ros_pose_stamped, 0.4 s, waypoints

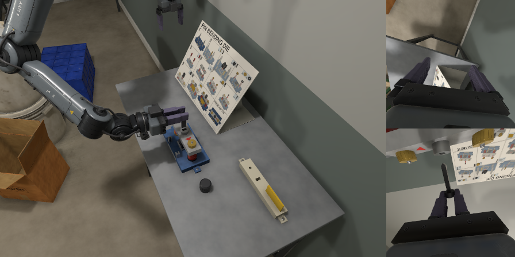R 302 -355 200, 92 39 -10, -39 92 0, 21. L 220 220 213, 0 0 -100, 84 54 0, 94. Base. Camera 349 -947 818, -2 65 -76, 100 2 -1
right_pose: {position: {x: 0.3018, y: -0.3548, z: 0.2000}, orientation: {x: -0.146, y: 0.726, z: 0.134, w: 0.659}}
right_gripper: {position: 0.0209}
left_pose: {position: {x: 0.2198, y: 0.2201, z: 0.2126}, orientation: {x: 0.478, y: 0.879, z: -0.001, w: 0.000}}
left_gripper: {position: 0.0940}
base: {forward: 0.0000, left: 0.0000, turn_left: 0.000}

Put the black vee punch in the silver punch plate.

right_pose: {position: {x: 0.3009, y: -0.3530, z: 0.1929}, orientation: {x: -0.160, y: 0.710, z: 0.152, w: 0.669}}
right_gripper: {position: 0.0117}
left_pose: {position: {x: 0.2202, y: 0.2199, z: 0.2127}, orientation: {x: 0.478, y: 0.878, z: -0.002, w: 0.000}}
base: {forward: -0.0002, left: -0.0001, turn_left: 0.000}
